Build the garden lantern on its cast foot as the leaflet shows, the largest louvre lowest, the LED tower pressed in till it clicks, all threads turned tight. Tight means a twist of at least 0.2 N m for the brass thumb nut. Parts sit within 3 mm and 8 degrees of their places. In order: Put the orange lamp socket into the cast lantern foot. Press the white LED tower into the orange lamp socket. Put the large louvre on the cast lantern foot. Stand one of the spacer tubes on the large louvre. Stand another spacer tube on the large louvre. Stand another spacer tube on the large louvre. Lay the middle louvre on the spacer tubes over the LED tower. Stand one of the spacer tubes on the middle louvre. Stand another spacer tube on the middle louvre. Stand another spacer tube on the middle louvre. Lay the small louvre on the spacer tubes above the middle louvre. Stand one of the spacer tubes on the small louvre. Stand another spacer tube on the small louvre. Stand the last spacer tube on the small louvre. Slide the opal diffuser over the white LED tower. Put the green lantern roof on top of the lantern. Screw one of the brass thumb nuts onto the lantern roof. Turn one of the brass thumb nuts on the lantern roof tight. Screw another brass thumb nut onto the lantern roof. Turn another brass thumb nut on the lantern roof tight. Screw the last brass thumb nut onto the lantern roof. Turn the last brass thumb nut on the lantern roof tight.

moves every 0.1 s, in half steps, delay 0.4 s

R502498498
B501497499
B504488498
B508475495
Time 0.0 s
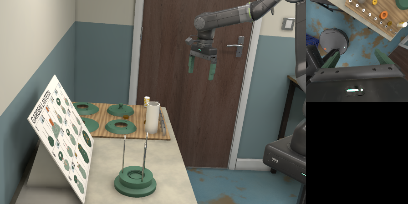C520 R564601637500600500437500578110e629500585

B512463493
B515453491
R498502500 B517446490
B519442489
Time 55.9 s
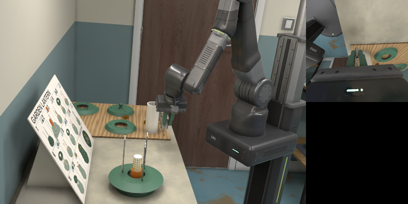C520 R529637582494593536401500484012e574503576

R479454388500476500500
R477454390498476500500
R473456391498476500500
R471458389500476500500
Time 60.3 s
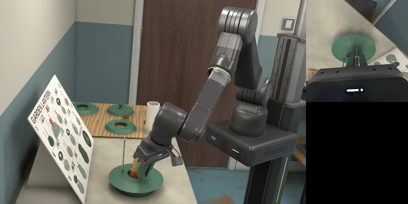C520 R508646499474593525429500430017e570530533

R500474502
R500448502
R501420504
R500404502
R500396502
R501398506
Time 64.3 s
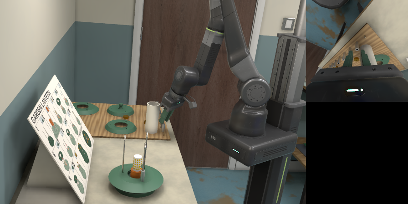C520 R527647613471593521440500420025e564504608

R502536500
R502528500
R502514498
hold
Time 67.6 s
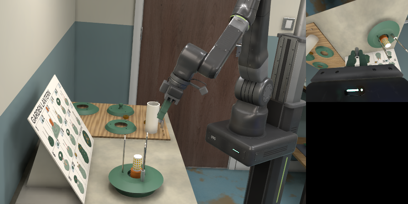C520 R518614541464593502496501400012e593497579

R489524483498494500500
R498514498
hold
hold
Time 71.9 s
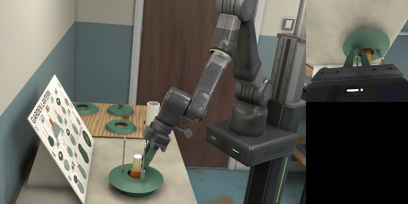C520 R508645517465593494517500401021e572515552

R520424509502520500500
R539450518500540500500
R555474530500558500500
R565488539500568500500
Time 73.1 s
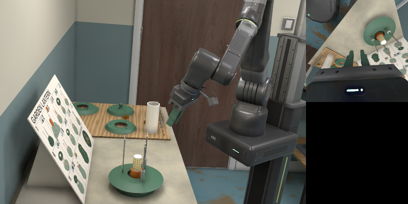C520 R530614531471593521440500420021e594499570

R545514568500572500500
R541514569502572498500
R535514569502570498500
R529516570500570500500
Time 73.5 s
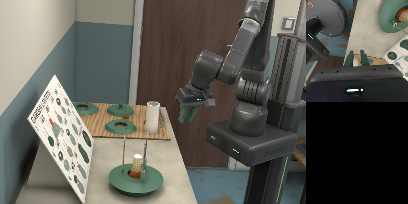C520 R542616544486593533408500461021e596498573

R525518571500570500500
R519518570500570500500
R513518569500570500500
R509518569500570500500
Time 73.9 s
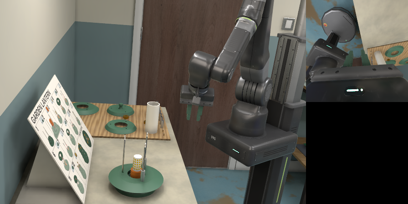C520 R551619559505593536401500514024e596497578

R502520568502570500500
R498520567502570500500
R492520564500570500500
R486520565500570500500
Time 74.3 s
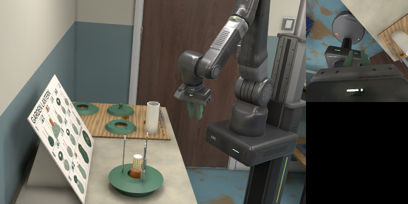C520 R555623574522594527422500563024e593496583

R480520564502570500500
R475522561502570500500
R470522557500570502500
R466522558500570502500
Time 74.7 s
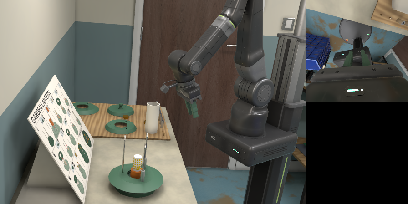C520 R554628588534593512466500594024e586496589

R462520556502570500500
R458522553502568500500
R453524550502570500500
R450524546500570500500
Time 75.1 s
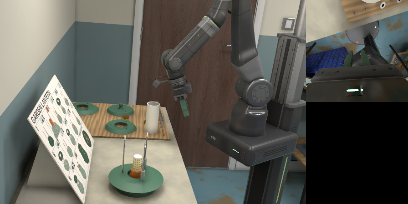C520 R549633602535593493519501598024e576499597

R446526543500570502500
R449530538502566502500
R464534526502550500500
R478532512500534500500
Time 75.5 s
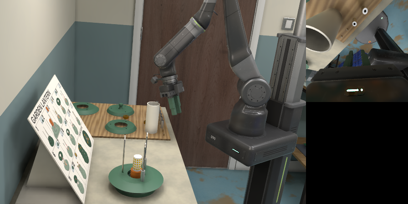C520 R539638614528593476566500575024e566503608

R490520504500518502500
hold
hold
hold
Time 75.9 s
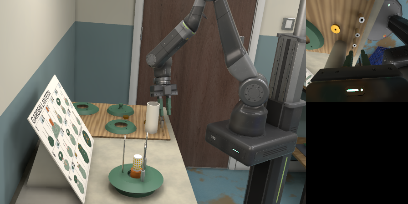C520 R529644622514593467593499537024e558508617

hold
hold
R501498496
hold
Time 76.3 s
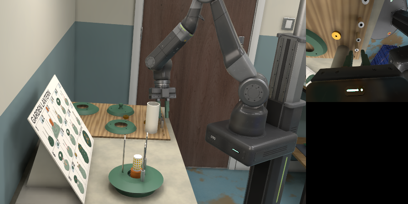C520 R527647623511593466596500529024e556509618

hold
R502500498
hold
hold
R502516500
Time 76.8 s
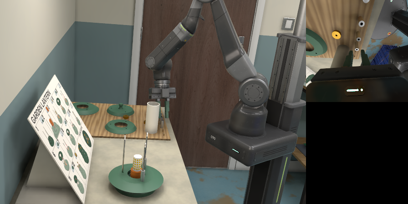C520 R527647622511593466596500529024e557509618

R504532499
R502536500
R502528500
R502514500
hold
R502500498
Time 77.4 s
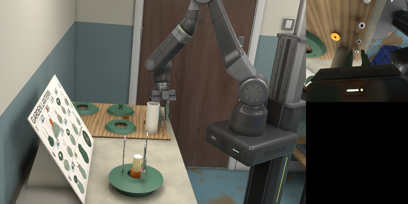C520 R527651622511593466596500529024e553512619

R502500498500500500483
hold
hold
hold
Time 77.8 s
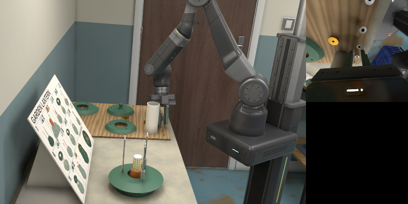C520 R527655622511593466596500529024e550514619

hold
hold
hold
R502498500500500500495
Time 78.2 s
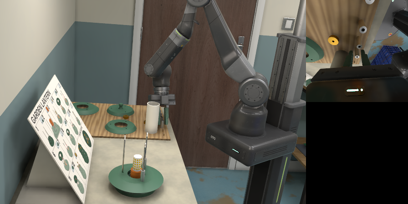C520 R527655622511593466596500529018e550514619

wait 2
R502466498
R507436491500496500500
R522426462500490500500
R538436429500482500500
R540444403500478500500
R533450388500478500500
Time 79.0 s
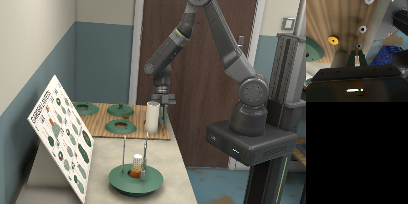C520 R527652622511593465596500529012e552512619

R522452381500478500500
R516454378498476500500
R505456378498476498500
R495458377498476498500
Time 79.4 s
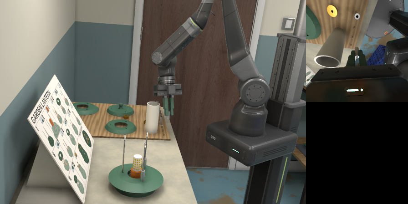C520 R534638608514594468592500540012e568502608

R485458377498476500500
R477458378498476500500
R468460382498478500500
R460464383498478498500
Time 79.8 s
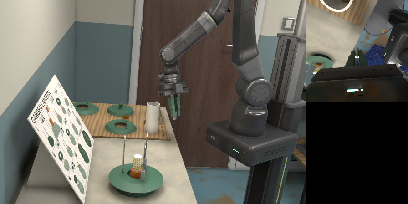C520 R537628583520594471583499556012e580498596

R452466384498476498500
R444466387498476500500
R437468392498478500500
R430472398498478500500
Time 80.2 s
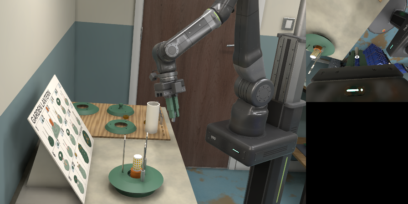C520 R532619557525594475572499570012e582498587

R420478403498478500500
R413482410498476500500
R407492425498478500500
R412502441498480500500
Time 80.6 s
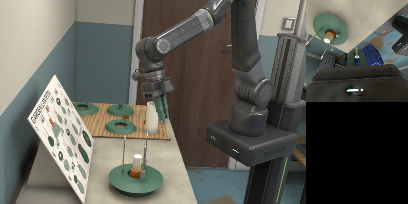C520 R521612532529593480558499581012e574504575

R440518465498486500500
R472528486
R492520499
R498506502500500502500
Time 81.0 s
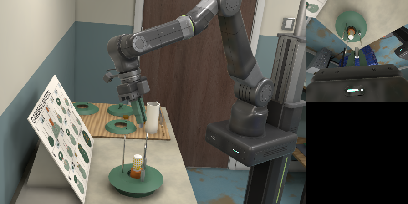C520 R502608512533593485543499590012e559517561

hold
hold
hold
hold
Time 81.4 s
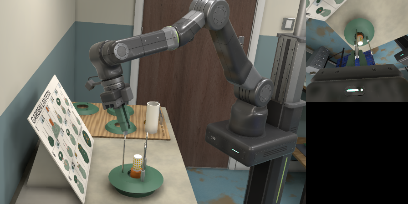C520 R493612507534593486538500593012e552525556

hold
R503498504
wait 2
R500498502
hold
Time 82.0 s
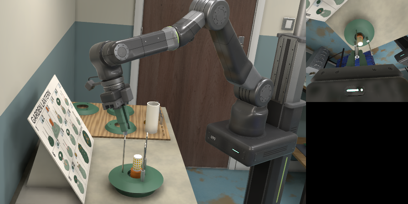C520 R493613508533593487538500593012e552525556

R502500502
R502504502
R500508502
R500508502
R502506502
hold
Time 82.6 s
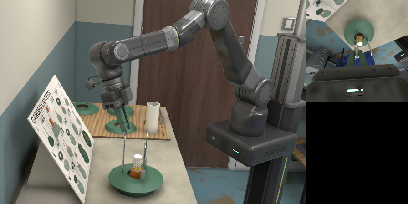C520 R493613508533593487538500593012e552525556

hold
hold
R500522500
R500550500
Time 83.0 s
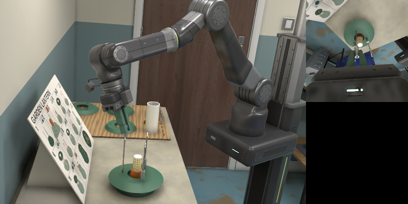C520 R493614508533593487538500593012e551526556

R502574500
R502586500
R502594500
R502588502
R502570502
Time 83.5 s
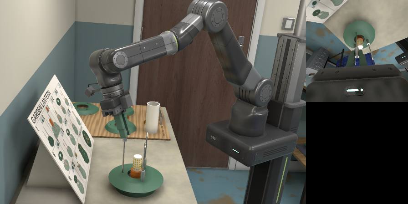C520 R493620508533593487537499593012e550528554

R500548502500500500510
R500524502
hold
hold
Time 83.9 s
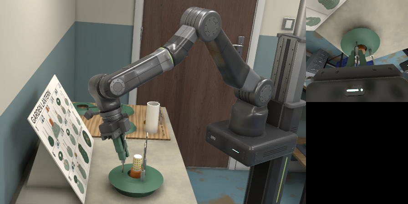C520 R493639508533593487538500593011e545535551

hold
hold
hold
hold
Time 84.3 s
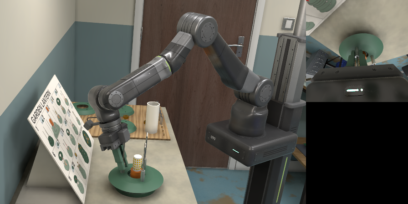C520 R493646508534593487537500593011e543539549

R502474500
R502448500
R502422502
R500408502
R500398500
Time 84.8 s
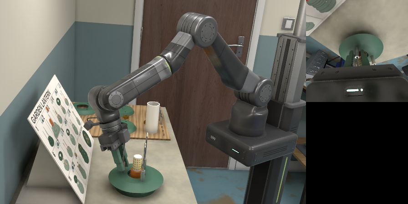C520 R493646508534593487538499593021e543539549

R501402504
R493424523500502502500
R483450549501504504500
R468478582503508506500
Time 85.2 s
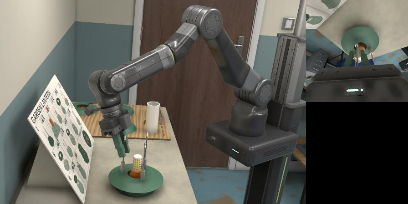C520 R493631508533593487538500593021e547532552

R458500608503510508500
R454514618504512510500
R456518620505512509500
R456522618505512509500
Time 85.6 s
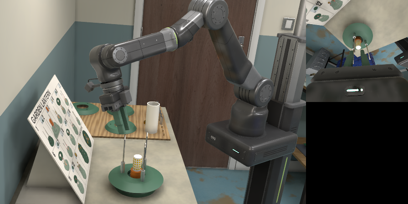C520 R490614515531594486540500592021e550523561

R454524618508512511503
R456526618508512511500
R456526618505510509504
R456528618505510509500
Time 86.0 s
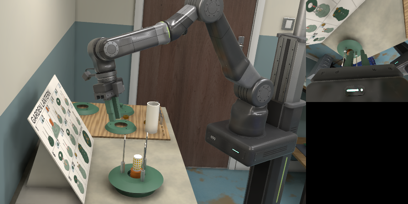C520 R481617537525596487547500588021e548521569

R456528618507512509500
R456528618507512509500
R455528616507512509500
R457528616508512511500
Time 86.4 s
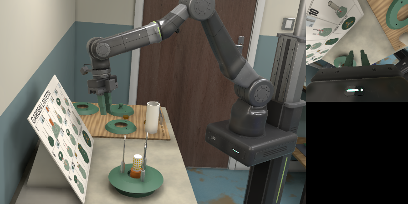C520 R471622563517598489554500584026e543522580

R457530616508512511500
R456530618507512509500
R458530618509512507500
R457530616509512509500
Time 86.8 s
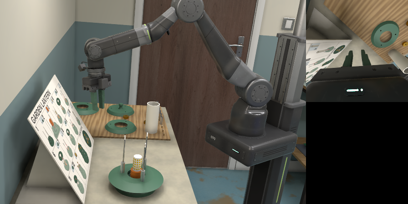C520 R460629589510599492562500579025e536526590

R457530614507510509500
R455530616507510509500
R458530618509512509500
R459530616509512509500
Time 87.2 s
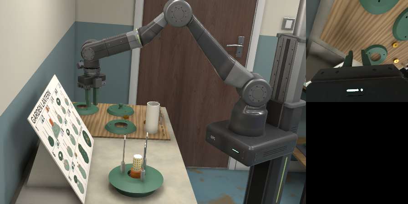C520 R450636615503600497569500573025e529533602

R460530607509512507500
R471532577507508505500
R483530545505504505500
R493516519503502504500
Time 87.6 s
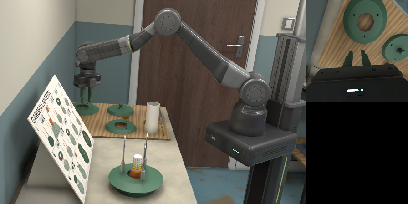C520 R440643640498600503574500567025e522544613

hold
hold
hold
hold
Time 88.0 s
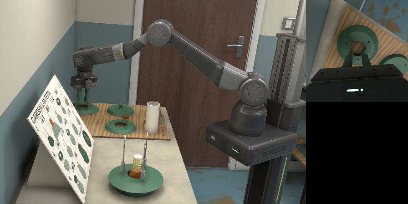C520 R434650658494600508578500562025e517556622

hold
R504498497
hold
R504496497
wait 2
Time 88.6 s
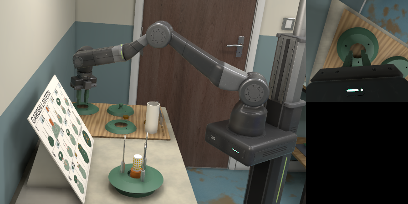C520 R433651659494599508579500562025e516557622

hold
hold
hold
hold
